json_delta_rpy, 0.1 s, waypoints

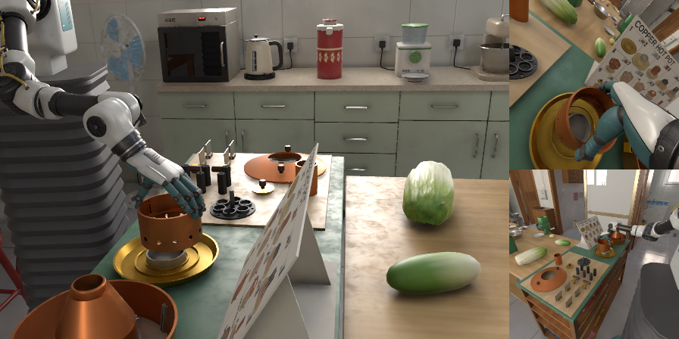R 456 -643 120, 1 0 -100, 97 -23 1, 96, tips 15 -23 117, 21 116 118, 4 116 120, -13 113 119, -28 107 100. Base. Camera 654 -1599 567, -2 93 -36, 100 0 -4

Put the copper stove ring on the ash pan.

{"arm": {"position": {"x": -14.9, "y": -8.1, "z": -33.6}, "rotation": {"roll": 0.0, "pitch": -0.6, "yaw": 3.4}, "thumb": {"thumb_x": -4.2, "thumb_y": 17.2, "thumb_z": 5.0}, "index": {"index_x": -2.4, "index_y": -21.2, "index_z": 5.8}, "middle": {"middle_x": 0.8, "middle_y": -11.5, "middle_z": 2.0}, "ring": {"ring_x": 2.9, "ring_y": -10.8, "ring_z": 3.0}, "little": {"little_x": 0.0, "little_y": 0.5, "little_z": -0.5}}, "base": {"forward": 0.0, "left": 0.1, "turn_left": 0.0}}
